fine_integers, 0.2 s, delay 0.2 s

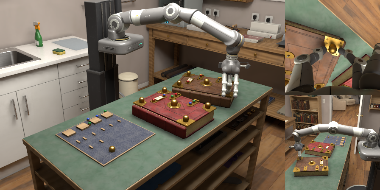R 817 -12 963, 0 0 -100, 35 -94 0, 36, tips 0 -31 176, 30 125 157, 0 28 178, -30 124 157. Base. Camera 1200 -1557 1616, -48 77 -42, 85 53 0
81740,-1240,96314,30907,5543,4,3556,0,-3052,17610,3034,12481,15682,0,2834,17791,-3034,12434,15712,0,0,0

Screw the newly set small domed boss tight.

81779,-1273,96299,26211,17396,-2,3557,0,-3088,17611,3034,12476,15742,0,2782,17786,-3034,12423,15723,-1,0,-1
